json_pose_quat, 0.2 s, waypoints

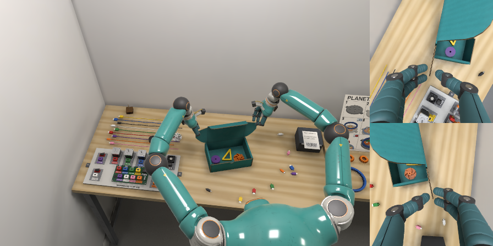R 621 -142 194, 9 29 -95, 99 -15 5, 7, tips 0 -12 143, 12 12 145, -12 13 145. L 621 164 193, 10 -30 -95, -99 -15 -6, 15, tips 0 16 145, 12 -16 146, -12 -16 146. Base. Camera -353 339 1406, 65 -8 -76, -16 -99 -3
{"right": {"position": [0.621, -0.142, 0.194], "rotation": [0.081, -0.747, -0.647, -0.132], "gripper": 0.007, "thumb": [0.000, -0.012, 0.143], "index": [0.012, 0.012, 0.145], "middle": [-0.012, 0.013, 0.145]}, "left": {"position": [0.621, 0.164, 0.193], "rotation": [0.083, 0.746, -0.646, 0.139], "gripper": 0.015, "thumb": [0.000, 0.016, 0.145], "index": [0.012, -0.016, 0.146], "middle": [-0.012, -0.016, 0.146]}, "base": [0.000, 0.000, 0.000]}

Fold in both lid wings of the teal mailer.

{"right": {"position": [0.621, -0.142, 0.195], "gripper": 0.016, "thumb": [0.000, -0.017, 0.145], "index": [0.012, 0.015, 0.146], "middle": [-0.012, 0.016, 0.147]}, "left": {"rotation": [0.083, 0.747, -0.646, 0.138], "thumb": [0.000, 0.017, 0.146], "index": [0.012, -0.016, 0.147], "middle": [-0.012, -0.016, 0.147]}}
